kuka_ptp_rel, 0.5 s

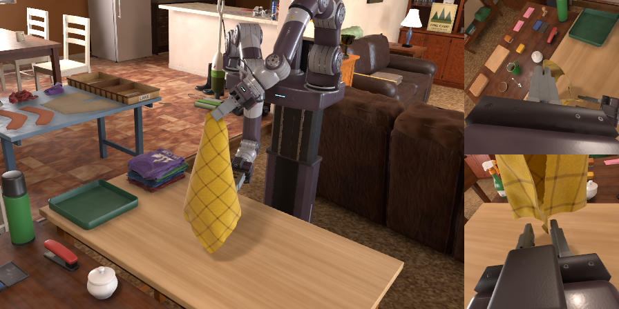R joints -46 71 46 65 31 -71 1, 475 91 1002, 90 25 -35, 27 -96 0, 32. L joints 4 9 47 82 -92 -33 -153, 570 102 1290, 57 -51 -64, -82 -39 -41, 2. Torso joints 977. Base. Camera 1546 858 1711, -75 -53 -40, -60 80 5

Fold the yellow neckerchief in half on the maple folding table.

R: PTP_REL {A1 0.27, A2 -0.61, A3 -1.00, A4 0.14, A5 0.99, A6 3.04, A7 -0.65}
L: PTP_REL {A1 0.02, A2 -0.05, A3 0.02, A4 0.04, A5 0.01, A6 -0.01, A7 -0.03}
L: GRIP(0.0)
